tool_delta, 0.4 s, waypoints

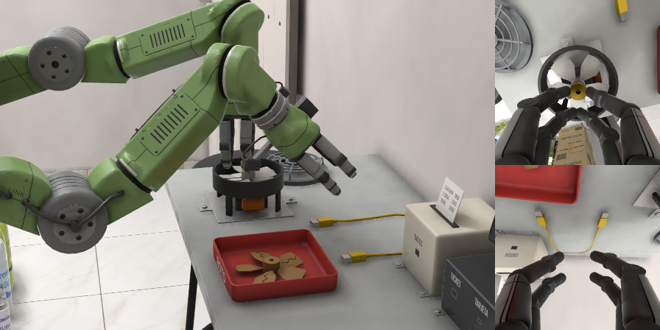R 137 488 1226, 64 73 24, -35 0 94, 37, tips 18 -27 147, 18 27 147, -18 27 147, -18 -26 146. L -18 522 1376, 0 100 0, -9 0 -100, 19, tips 19 18 146, 18 -17 146, -18 -6 146, -18 5 147. Base. Camera 609, 0 36 93, 100 0 0

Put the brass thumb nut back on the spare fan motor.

R500500500500500500499t500499500i500500500m500500500r500501500 L501505501500500473506t500503500i500496500m500496500r500503500 B500500500
